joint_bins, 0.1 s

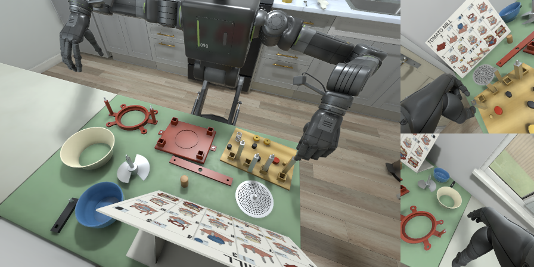R joints 117 89 -82 125 83 -82 37, 412 -373 232, 0 0 -100, 100 -1 0, 96, tips 15 -12 123, 21 106 124, 4 106 125, -13 107 122, -28 104 102. L joints 54 80 -37 113 75 -66 21, 483 385 130, 0 0 -100, -99 17 0, 15, tips 15 -25 124, 16 -67 125, 6 -43 74, -10 -41 66, -21 -39 60. Torso joints 192. Base. Camera 866 191 562, -62 -19 -76, -32 95 3

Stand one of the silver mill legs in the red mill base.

128 128 128 128 128 128 128 255 128 128 128 128 128 128 128 128 128 128 128 128 128 128 128 125 129 127 128 127 133 124 46 128 128 128 128 128 128 128 128 128 128 128 128 129 127 128 128 128 128 128
